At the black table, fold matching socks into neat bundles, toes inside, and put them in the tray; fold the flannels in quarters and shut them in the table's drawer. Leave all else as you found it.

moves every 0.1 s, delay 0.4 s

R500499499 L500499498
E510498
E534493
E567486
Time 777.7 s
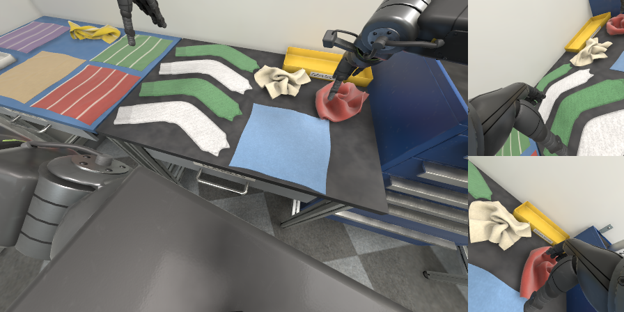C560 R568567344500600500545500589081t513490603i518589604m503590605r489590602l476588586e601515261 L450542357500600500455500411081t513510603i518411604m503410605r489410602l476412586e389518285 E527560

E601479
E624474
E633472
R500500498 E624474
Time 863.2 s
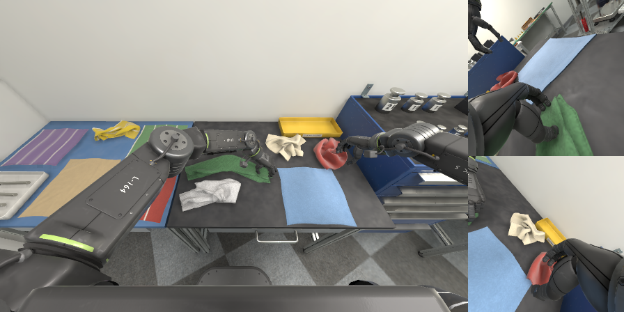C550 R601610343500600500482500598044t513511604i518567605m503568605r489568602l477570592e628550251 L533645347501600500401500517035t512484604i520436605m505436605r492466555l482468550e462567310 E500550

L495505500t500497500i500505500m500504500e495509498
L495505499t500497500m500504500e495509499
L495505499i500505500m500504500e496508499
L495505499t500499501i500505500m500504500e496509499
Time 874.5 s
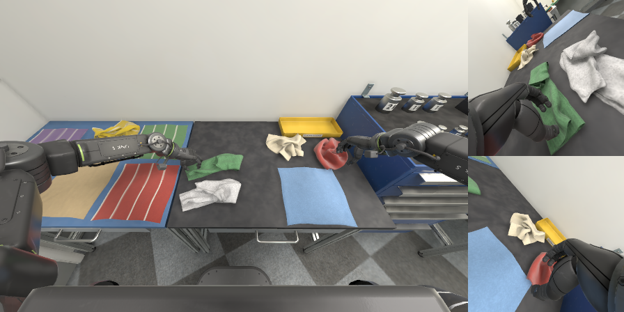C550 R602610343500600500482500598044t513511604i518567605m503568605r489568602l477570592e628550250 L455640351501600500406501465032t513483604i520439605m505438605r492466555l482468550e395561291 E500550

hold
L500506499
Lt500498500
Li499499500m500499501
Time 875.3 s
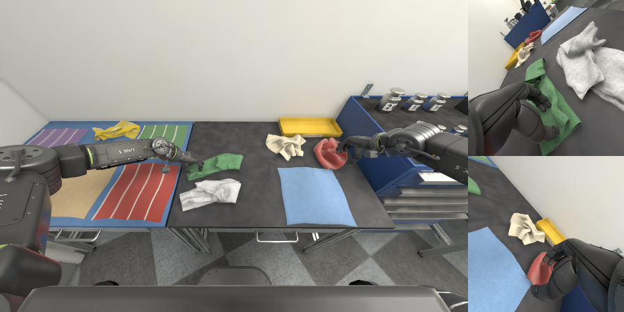C550 R602610343500600500482500598044t513511604i518567605m503568605r489568602l477570592e628550251 L455645351500600500406501465032t513484604i519439605m505439605r492466555l482468550e397564293 E500550

Lt501488498i500505499m500504499l501500498
L500505499t501486498i500507499m500506499r500500497
L501505499t501488498i499506499m500506499l501500498
L502504499t501491498i499506499m500505499r500500498
L502504499t501493498i499505499m500505499r500500498l500500498
L502504499t500494499i500505500r500500498l500500498
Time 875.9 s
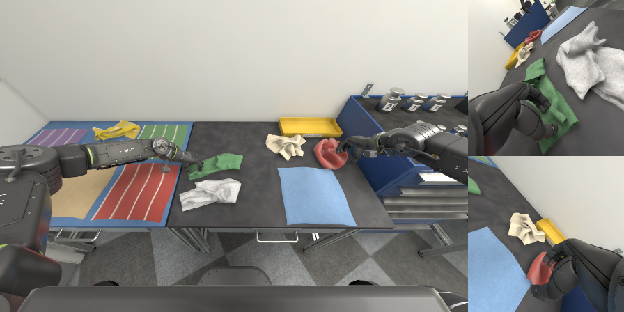C550 R602610343500600500482500598044t513511604i518567605m503568605r489568602l477570592e628550251 L455645351501600500406501465020t513476603i520443604m505443604r492466553l483467548e397564293 E500550

L502504500i500504500r500500498
L503503500t500495499i500504500m500503500r500500498l500500498
L503504500t501494498i500504499m500503500r500499498l500499498
L503504500t501493498i500504499m500504499
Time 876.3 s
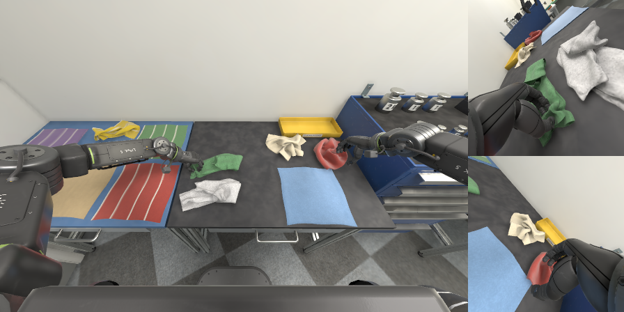C550 R602610343500600500482500598044t513511604i518567605m503568605r489568602l477570592e628550251 L456645352501600501406501465007t513469602i519449604m505449603r492467551l482467546e397564293 E500550

L503504500r500499499
L503503500t501492498r500499499l500499499
L503503500i499503500
Lm499503500
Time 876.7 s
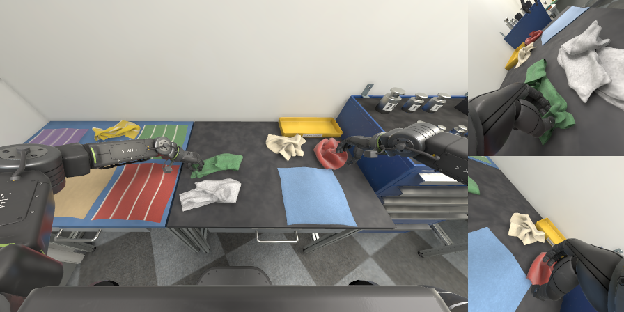C550 R602610343500600500482500598044t513511604i518567605m503568605r489568602l477570592e628550251 L457645352501600501406501465005t513469602i519451603m505451603r492466549l482466544e398564293 E500550

L502504499i499504499r499499499l500499500
L501504499t501491497i500504499m500504499
Li500504499
hold
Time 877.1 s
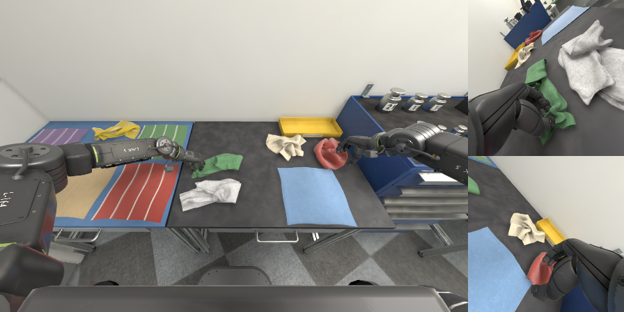C550 R602610343500600500482500598044t513511604i518567605m503568605r489568602l477570592e628550251 L458645352501600501406501465004t513469603i519452604m505452603r492465548l482465543e399564294 E500550

Lt501490497
L500503499i499504499
L502497500499501502500
L504490501498502504500m499504499
L508483503498503506500i500505499
L509477505498503507500t501490497
L511475505498504508500i499506498m500504498
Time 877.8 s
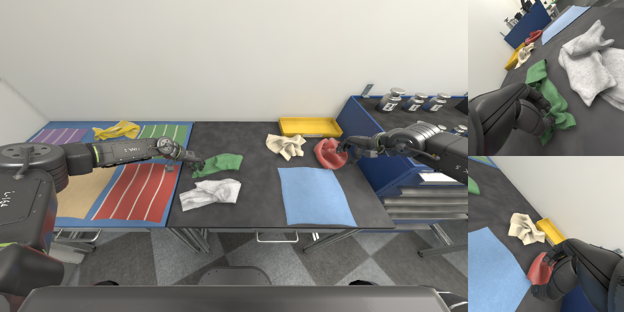C550 R602610343500600500482500598044t513511604i518567605m503568605r489568602l477570592e628550251 L459645353501600500406501465004t513469603i519452604m506453603r491464547l482465543e399564294 E500550

L513475505497504509500t501490497i499506498m500505498
L514478506497505510500i499507498
L516480507497505510500t501489496
L519482508498506510500m500505498
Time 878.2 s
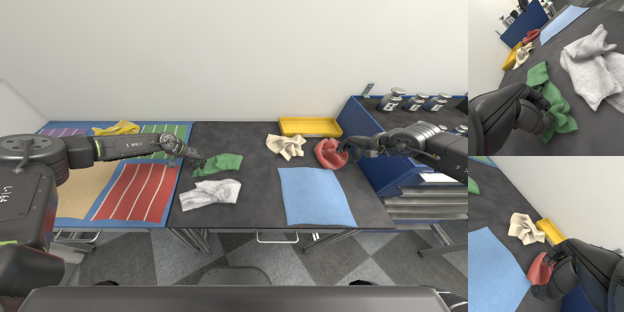C550 R602610343500600500482500598044t513511604i518567605m503568605r489568602l477570592e628550250 L461640353494600498405494468002t513467603i520452605m505453604r491464547l482465543e403558297 E500550

L521483507498506511500m500506498
L523484507498507511500
L524486507498507512500
L524490507498507512500t500488496i498507498
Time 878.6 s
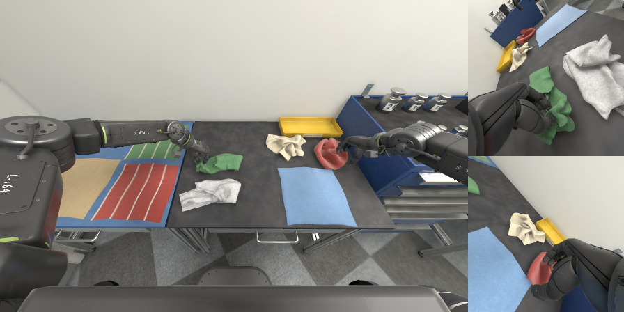C550 R602610343500600500482500598044t513511604i518567605m503568605r489568602l477570592e628550250 L465633356484599495405483474002t514468603i520453605m505453604r491464547l482465543e410552302 E500550

L524493507498506512500
L522497506498506512500
L521500505499506512500t501487495i499508497m499506497
L520503504499506512500
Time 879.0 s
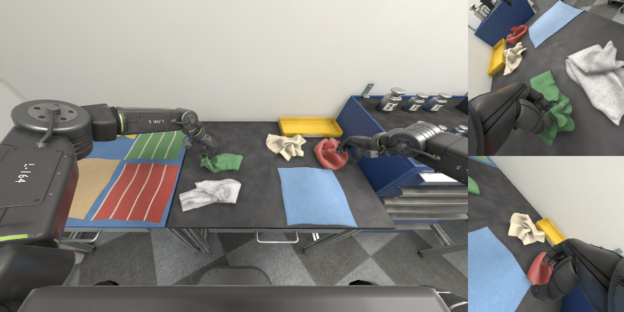C550 R602610343500600500482500598044t513511604i518567605m503568605r489568602l477570592e628550250 L473628359469595495407469483002t514468603i520453605m506454604r491464547l482465543e421548308 E500550

L519505504499506512500e539512506
L518507503499506511500e539514504
L518509502500505511500e539517503
L517510502500505511500
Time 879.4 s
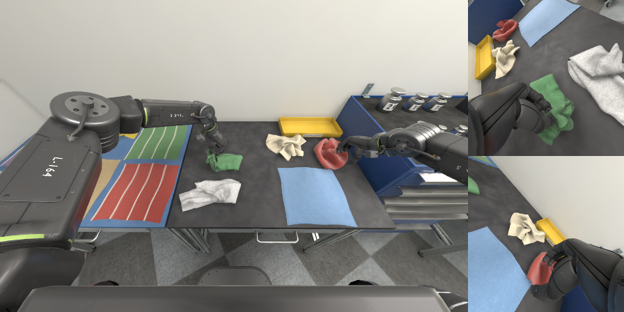C550 R602610343500600500482500598044t513511604i518567605m503568605r489568602l477570592e628550250 L480627361456590495411456490001t514468604i520454605m505454604r491464547l482465543e434548311 E500550

L517511501500504510500
L517512501500504510500
L516514501501503509500e538525494
L515515500501503508500e538528493
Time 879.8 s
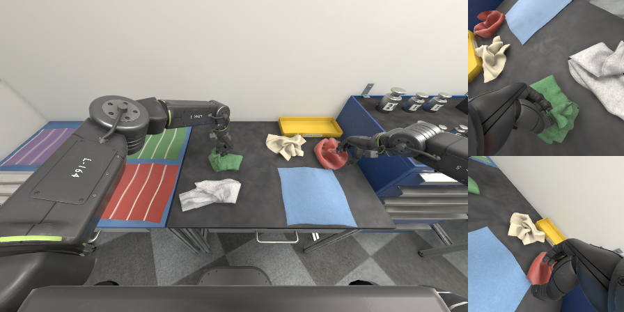C550 R601610343500600500482500598044t513511604i518567605m503568605r489568602l477570592e628550250 L485629362446584497416446495001t514468604i520454605m505455604r491464547l482465543e446553312 E500550

L513515499501502507500e536528491
L508510498e527521492
Re500500502 L504505498e516513495
L500501498500500501500e508506497
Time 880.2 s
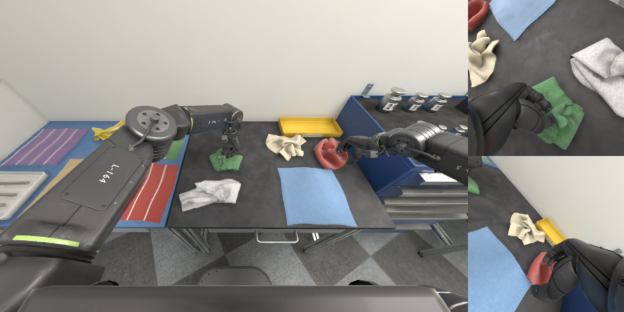C550 R601610343500600500482500598044t513511604i518567605m503568605r489568602l477570592e628550250 L491634363436577499423436499001t514468604i520454605m505455604r491464547l482465543e459560311 E500550

hold
hold
hold
hold
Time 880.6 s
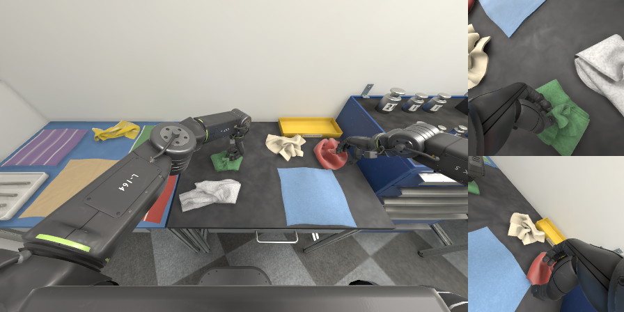C550 R601611343500600500482500598044t513511604i518567605m503568605r489568602l477570592e628551250 L493638363433574499426433499001t514468604i520454605m505455604r491464547l482465543e465565309 E500550

hold
hold
L499499497
hold
hold
